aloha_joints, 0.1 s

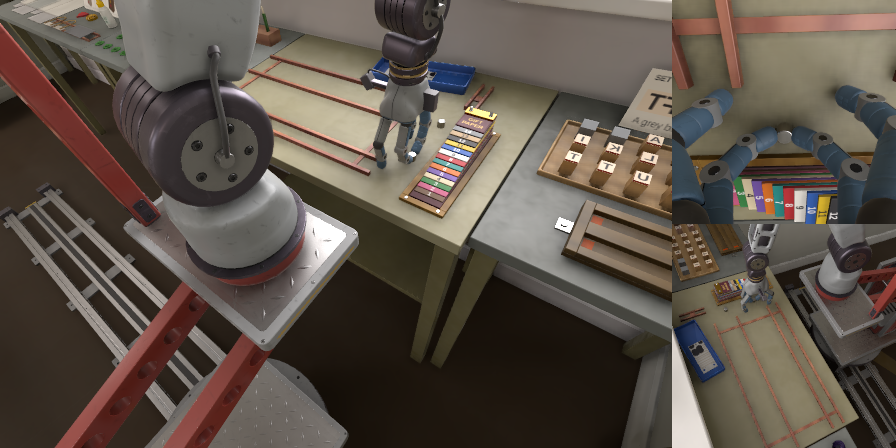R joints 12 23 143 0 13 -12, 628 -72 797, 0 0 -100, 100 0 0, 82, tips 18 -49 147, 18 50 147, -18 13 144, -18 -14 145. Torso joints 351. Base. Camera 175 -313 1225, 43 44 -78, 60 -79 -11
[0.217, 0.409, 2.495, -0.004, 0.234, -0.211, 0.65, 0.018, -0.049, 0.147, 0.018, 0.050, 0.147, -0.018, 0.013, 0.144, -0.018, -0.014, 0.145, 0.351, 0.000, 0.000, 0.000]

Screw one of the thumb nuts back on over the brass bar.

[0.217, 0.401, 2.495, -0.004, 0.241, -0.211, 0.66, 0.018, -0.050, 0.147, 0.018, 0.050, 0.147, -0.018, 0.006, 0.142, -0.018, -0.007, 0.142, 0.351, 0.000, 0.000, 0.000]
